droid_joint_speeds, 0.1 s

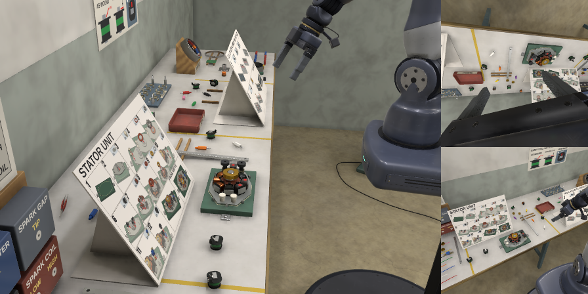R joints 32 12 113 39 46 -88, 416 -106 1094, 44 25 -86, -50 87 0, 110. Torso joints 587. Base. Camera 326 1168 1483, 19 -87 -46, -97 -22 2

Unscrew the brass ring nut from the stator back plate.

[0.00, 0.00, 0.00, 0.00, 0.00, 0.00, 0.00, 0.000, 0.275, -0.036, 0.00]
